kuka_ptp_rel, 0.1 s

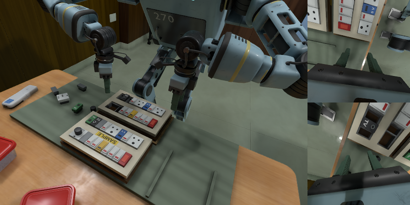R joints 114 43 -107 127 63 -76 -40, 392 -163 91, 1 0 -100, 78 62 1, 52. L joints 99 43 -81 131 65 -95 -5, 388 153 144, 0 0 -100, -100 0 0, 52. Torso joints 181. Base. Camera 869 272 519, -72 -31 -62, -47 88 9

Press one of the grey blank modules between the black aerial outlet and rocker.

R: PTP_REL {A1 0.99, A2 3.52, A3 -2.05, A4 -0.46, A5 0.13, A6 2.05, A7 -12.15}
L: PTP_REL {A1 -0.09, A2 -0.01, A3 -0.07, A4 -0.09, A5 -0.10, A6 0.08, A7 -0.06}
